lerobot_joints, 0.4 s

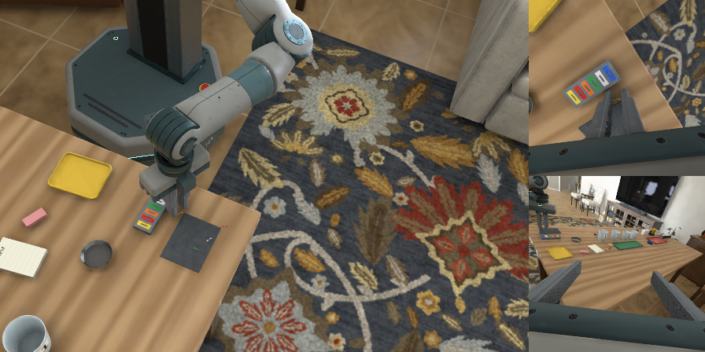R joints 32 26 -19 122 -119 62 -16, 645 -62 226, 56 78 -26, 83 -55 13, 128. L joints 41 60 -30 84 -114 101 82, 576 581 19, 0 0 -100, -96 29 0, 16. Torso joints 647. Camera 1008 937 1070, -48 -20 -85, -52 85 10
{"right_j1.pos": 31.7, "right_j2.pos": 26.2, "right_j3.pos": -18.8, "right_j4.pos": 122.0, "right_j5.pos": -119.2, "right_j6.pos": 62.1, "right_j7.pos": -16.2, "right_grip.pos": 100, "left_j1.pos": 40.6, "left_j2.pos": 60.4, "left_j3.pos": -30.1, "left_j4.pos": 84.2, "left_j5.pos": -114.0, "left_j6.pos": 100.8, "left_j7.pos": 82.3, "left_grip.pos": 13, "t1.pos": 646.7}

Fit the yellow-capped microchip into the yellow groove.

{"right_j1.pos": 31.7, "right_j2.pos": 26.2, "right_j3.pos": -18.8, "right_j4.pos": 121.9, "right_j5.pos": -119.1, "right_j6.pos": 62.1, "right_j7.pos": -16.2, "right_grip.pos": 100, "left_j1.pos": 40.4, "left_j2.pos": 59.9, "left_j3.pos": -30.5, "left_j4.pos": 83.4, "left_j5.pos": -114.6, "left_j6.pos": 100.4, "left_j7.pos": 82.5, "left_grip.pos": 13, "t1.pos": 646.7}
